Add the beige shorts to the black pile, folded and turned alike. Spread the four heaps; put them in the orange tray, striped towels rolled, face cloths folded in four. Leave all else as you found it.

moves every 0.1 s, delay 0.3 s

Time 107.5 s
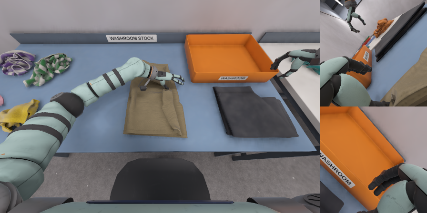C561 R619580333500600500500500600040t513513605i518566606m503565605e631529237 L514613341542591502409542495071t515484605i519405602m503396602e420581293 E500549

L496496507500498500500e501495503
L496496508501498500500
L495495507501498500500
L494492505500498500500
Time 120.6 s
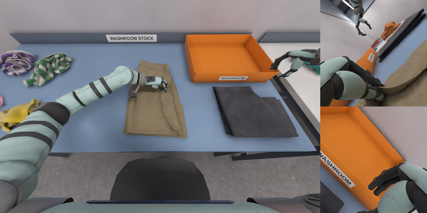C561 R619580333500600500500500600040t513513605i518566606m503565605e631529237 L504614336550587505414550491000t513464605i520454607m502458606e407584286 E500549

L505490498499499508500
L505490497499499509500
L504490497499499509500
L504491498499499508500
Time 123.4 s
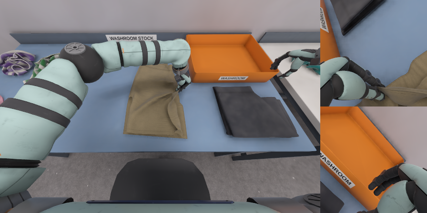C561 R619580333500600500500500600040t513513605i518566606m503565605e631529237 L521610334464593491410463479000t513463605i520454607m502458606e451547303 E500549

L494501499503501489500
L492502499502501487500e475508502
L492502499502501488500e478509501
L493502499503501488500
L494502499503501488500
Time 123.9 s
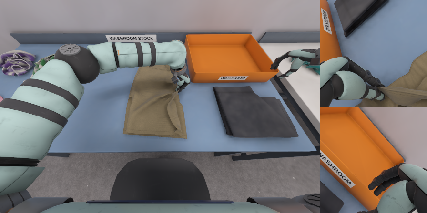C561 R618580333500600500500500600040t513513605i518566606m503565605e630529237 L521610334471595494407470479000t513463605i520454607m502458606e445549304 E500549

L494502499502501488500
L494503500502501488500
L495501500
hold
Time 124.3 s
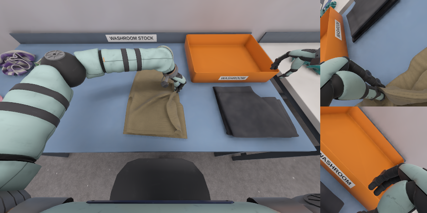C561 R619580333500600500500500600040t513513605i518566606m503565605e630529237 L519612334489599498403489480000t513463605i520454607m502458606e434553304 E500549

L500499498500500499500
L500499498
hold
Li499498500m501496500
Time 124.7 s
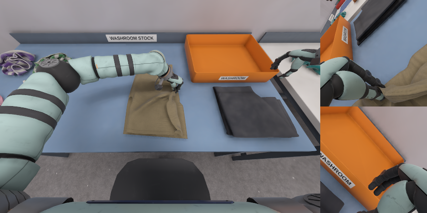C561 R619580333500600500500500600040t513513605i518566606m503565605e631529237 L518613334499600500402499481000t513463605i520454607m502458606e429557302 E500549

Li499497501
Li499497500
Li499492501m501495501
Li499492501m501495501
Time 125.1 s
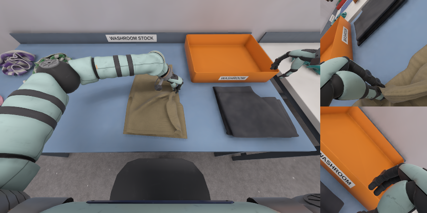C561 R619580333500600500500500600040t513513605i518566606m503565605e631529237 L518613334500600500402500481000t513461605i520452607m502455606e428557302 E500549

Li499492501m501495501
Li498492500m501495501
Li498493500m500495501
Lm500495500
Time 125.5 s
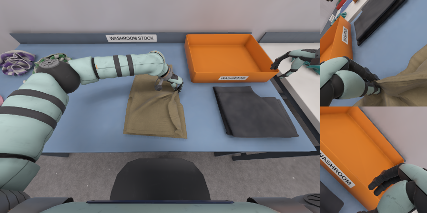C561 R619580333500600500500500600040t513513605i518566606m503565605e631529237 L518613334500600500402500481000t514452602i520440609m503446608e428557302 E500549

Li498495500m500495500
Li499495499m500495500
Li499495499m500494500
Lm500494500
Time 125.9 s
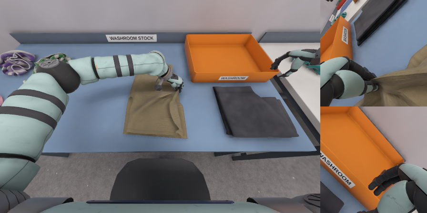C561 R619580333500600500500500600040t513513605i518566606m503565605e631529237 L518613334500600500402500481000t514447600i518432609m504440609e428557302 E500549

Lm500494500
L500500499501501496500m500494500
L501501499501502491500m500494500
L501502499502503488500m500494500
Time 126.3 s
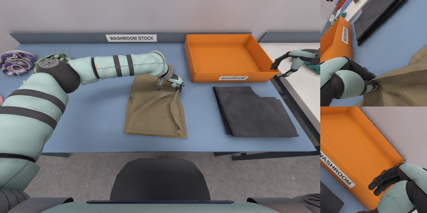C561 R619580333500600500500500600040t513513605i518566606m503565605e631529237 L518613334500600500402500481002t513446600i517430608m504434609e428557302 E500549

L501502499502503487500m500494500
L501502499502503487500m500495499
L501503499502503488500i500496500m500495499
L501503499502503488500m500495499
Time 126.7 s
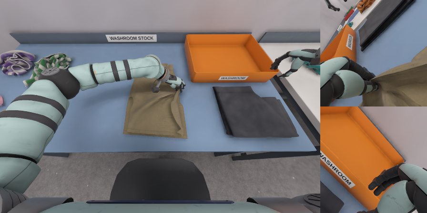C561 R619580333500600500500500600040t513513605i518566606m503565605e631529237 L519614334514599502402514484006t513446600i517430608m504427609e425563301 E500549

L502502499502502488500i500496499m500494499
L503497499501501491500i500494499m500494499
L503492498i500492499m500495499
L503489498i501492499m500495499
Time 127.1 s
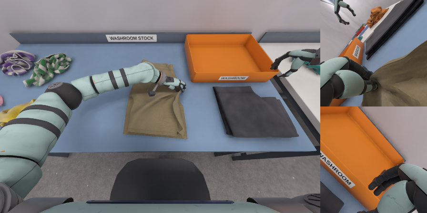C561 R619580333500600500500500600040t513513605i518566606m503565605e631529237 L521616334532595504406532489009t514445599i517427608m503420608e422573297 E500549

L504487498i501493498m500495498
L504487498m500495499
L503488497i500493498m500497499
L494491492500500499500i500497499
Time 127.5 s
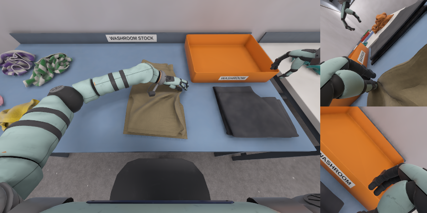C561 R619580333500600500500500600040t513513605i518566606m503565605e631529237 L523613334537593504408537490016t514445599i517419607m503414607e422576296 E500549

L484494485501500498500
L478496481501500498500i500498500
L477498480500500498500i500499500e474500490
L478498480499501497500e475500489
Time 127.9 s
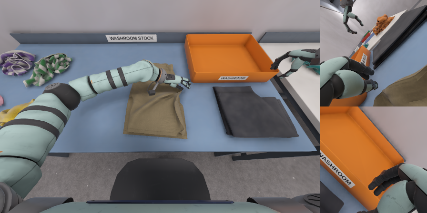C561 R619580333500600500500500600040t513513605i518566606m503565605e630529237 L522609332538592504408538490020t514445599i518413605m503410605e420573296 E500549

L479498480i500499500e476501488
L478497480500500498500
L478497480500500498500
L478498480500500498500
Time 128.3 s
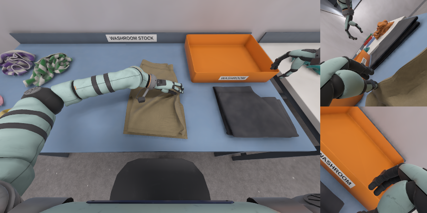C561 R619580333500600500500500600040t513513605i518566606m503565605e631529237 L512608324542591505410542491021t514445599i518412605m503410605e408573292 E500549

L478498480500501497500
L478497481
L479497481500500498500
L486498487
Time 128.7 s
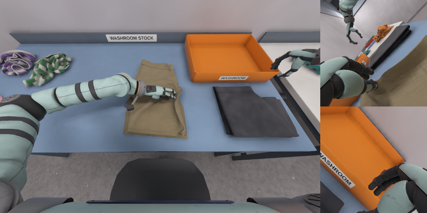C561 R619580333500600500500500600040t513513605i518566606m503565605e631529237 L503607315544589505411545490021t514445599i518412605m503410605e397573285 E500549

hold
hold
hold
hold
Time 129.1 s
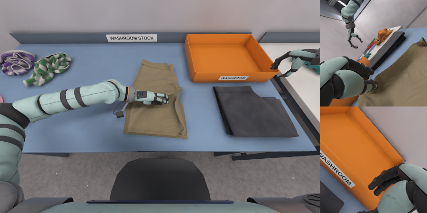C561 R619580333500600500500500600040t513513605i518566606m503565605e631529237 L496607309547588506412547491021t514445599i518412605m503410605e389573278 E500549

hold
L500497498500501503500t499516505i500518501m500522500
L501496499499501507500t499540507i500513501m500516500
L501496499499501509500t499551505i500507500m500510499
L501496500500500509500i500499499
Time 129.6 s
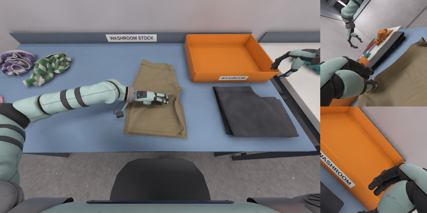C561 R619580333500600500500500600040t513513605i518566606m503565605e631529237 L496607309546588505412547491021t514445599i518412605m503410605e389573277 E500549

L500496500500500508500m500497500
L500496499499501508500
L501496499499501509500
L501496500499501509500
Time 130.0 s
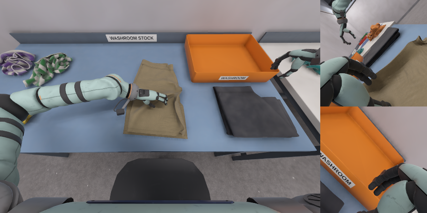C561 R619580333500600500500500600040t513513605i518566606m503565605e631529237 L496606309535593504407536491051t513488606i518423606m503425605e391567282 E500549

L501496500500501508500t500501500
L500496499500500508500
L500496499499500509500
L501496499499501509500
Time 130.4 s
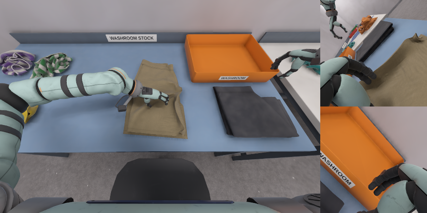C561 R619580333500600500500500600040t513513605i518566606m503565605e631529237 L496605309523597502403523492061t513497605i518424605m503423605e394561287 E500549

L501496499500501508500
L500496500500501508500
L500496500499501509500
L501496499499500509500
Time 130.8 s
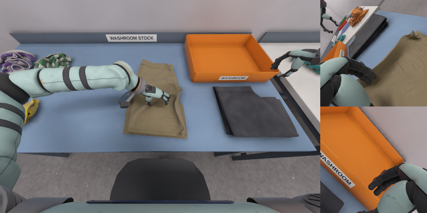C561 R619580333500600500500500600040t513513605i518566606m503565605e631529237 L497604309510600501401510493062t513498605i518424605m503423605e399556291 E500549

L501496499500500508500
L501497499500501508500
L500497500499501508500
L500497500499501508500
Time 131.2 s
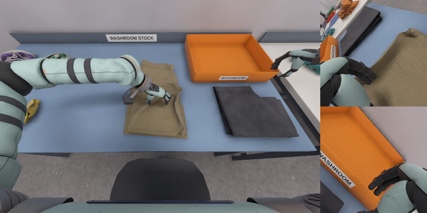C561 R619580333500600500500500600040t513513605i518566606m503565605e631529237 L497603310497600500400497494062t513498605i518424605m503423605e404551295 E500549

L500497499500500505500
hold
hold
hold
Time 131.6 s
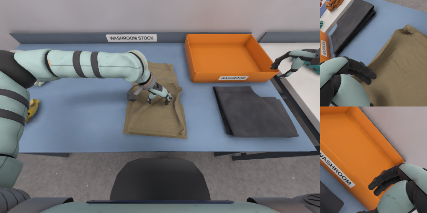C561 R619580333500600500500500600040t513513605i518566606m503565605e631529237 L497602310484599499401484495062t513498605i518424605m503423605e409546298 E500549

L504502499
L509506500
L510508500
L510508500
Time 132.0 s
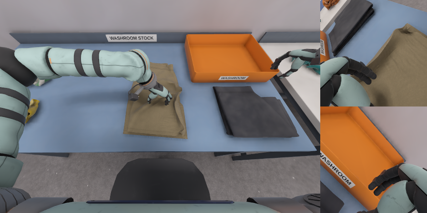C561 R619580333500600500500500600040t513513605i518566606m503565605e631529237 L497602310483598499402483495062t513498605i518424605m503423605e410545298 E500549

L510508500
L510507499
L509505499
L508502499
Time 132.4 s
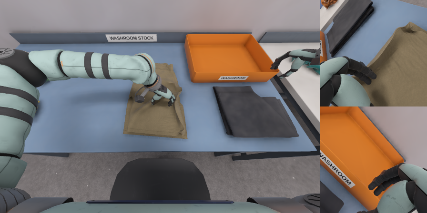C561 R619580333500600500500500600040t513513605i518566606m503565605e630529237 L501606310483598499402482495062t513498605i518424605m503423605e414548300 E500549

L507500499
L507500499
L507501499
L508500499
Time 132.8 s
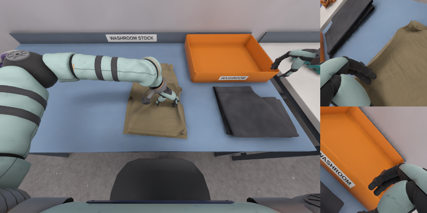C561 R619580333500600500500500600040t513513605i518566606m503565605e631529237 L506609310483598499402483495062t513498605i518424605m503423605e419550301 E500549

L508500499
L508500499
L507500499
L507500499
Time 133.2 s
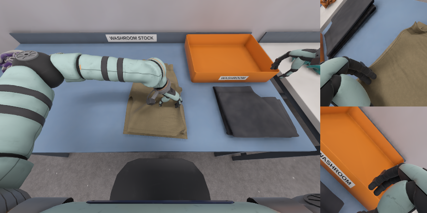C561 R619580333500600500500500600040t513513605i518566606m503565605e631529237 L509610310483598499402483495062t513498605i518424605m503423605e422551302 E500549

L506501499
L505501499
L504501499
L504502499
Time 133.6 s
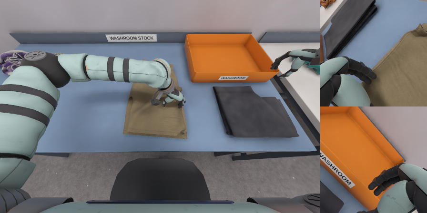C561 R619580333500600500500500600040t513513605i518566606m503565605e631529237 L513610310483598499402483495062t513498605i518424605m503423605e426552303 E500549

L504502499
L504501499
L504501499
L504501499
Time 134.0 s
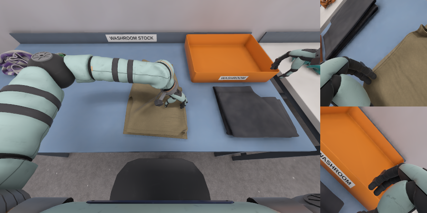C561 R619580333500600500500500600040t513513605i518566606m503565605e630529237 L516612310483598499402483495062t513498605i518424605m503423605e428553303 E500549

L502495498
L501489497
L501486497
L500486497
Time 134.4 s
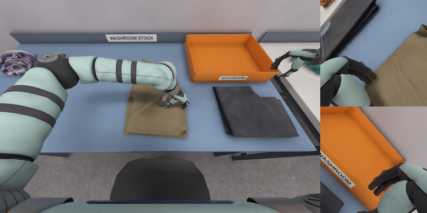C561 R619580333500600500500500600040t513513605i518566606m503565605e630529237 L518613311483598499402483495062t513498605i518424605m503423605e431554303 E500549

L500486497
L501487498
L500492498
hold
